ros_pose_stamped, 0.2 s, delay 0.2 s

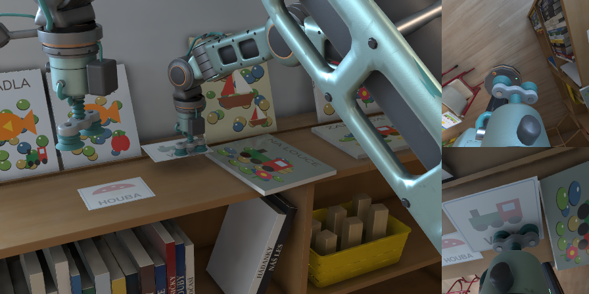R 642 -581 41, -1 -1 -100, -71 -71 1, 0. L 564 -37 298, 0 0 -100, 0 -100 0, 40. Camera 206 502 551, 29 -87 -39, -95 -32 0
right_pose: {position: {x: 0.6422, y: -0.5815, z: 0.0414}, orientation: {x: 0.924, y: -0.382, z: -0.002, w: 0.004}}
right_gripper: {position: 0.0000}
left_pose: {position: {x: 0.5639, y: -0.0371, z: 0.2975}, orientation: {x: -1.000, y: 0.000, z: 0.000, w: 0.000}}
left_gripper: {position: 0.0400}

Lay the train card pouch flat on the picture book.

right_pose: {position: {x: 0.5963, y: -0.6018, z: 0.0420}, orientation: {x: 0.929, y: -0.371, z: -0.003, w: 0.004}}
left_pose: {position: {x: 0.5639, y: -0.0371, z: 0.2977}, orientation: {x: -1.000, y: 0.000, z: 0.000, w: 0.000}}
